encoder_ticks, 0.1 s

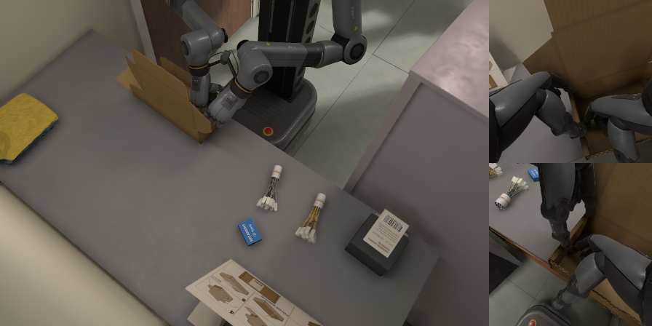R joints 28 20 -58 104 27 -74 70, 453 90 32, -36 31 -88, 93 14 -33, 67, tips 17 -13 122, 28 97 126, 6 44 75, -13 40 67. L joints 3 26 -24 121 19 -70 46, 520 127 94, -1 -37 -93, -100 -5 3, 49, tips 19 -1 123, 27 -89 125, 6 -44 75, -13 -40 67. Torso joints 651. Base. Camera 1023 599 1146, -37 -26 -89, -59 81 1
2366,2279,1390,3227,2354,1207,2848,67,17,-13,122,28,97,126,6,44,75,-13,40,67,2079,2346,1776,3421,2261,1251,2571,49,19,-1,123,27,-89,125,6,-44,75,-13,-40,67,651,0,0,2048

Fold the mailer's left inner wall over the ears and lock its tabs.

2370,2276,1391,3213,2368,1200,2844,65,17,-13,122,28,93,127,6,44,75,-13,40,67,2074,2343,1768,3409,2248,1262,2569,33,11,-8,124,27,-90,126,6,-44,75,-13,-40,67,649,0,0,2048
